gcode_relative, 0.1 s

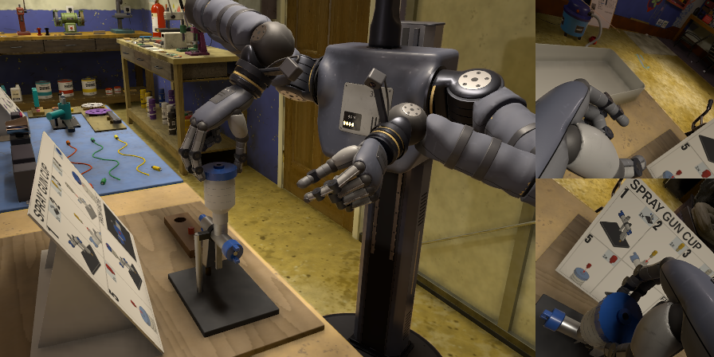R 577 -23 1045, 0 0 -100, 91 -42 0, 51, tips 13 13 124, 24 80 125, 6 79 125, -10 43 56, -22 42 51. L 550 141 1043, 64 -64 -43, -71 -71 0, 23, tips 16 -20 125, 15 -74 126, 6 -43 74, -10 -40 66, -22 -39 59. Base. Camera 1115 513 1311, -73 -59 -35, -63 78 1

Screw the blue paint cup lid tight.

T1 G91 G1 X0.0 Y0.0 Z0.0 A0.1 B0.0 C-3.4 S36.5
T2 G91 G1 X0.0 Y0.0 Z0.0 A0.0 B0.0 C0.0 S23.2
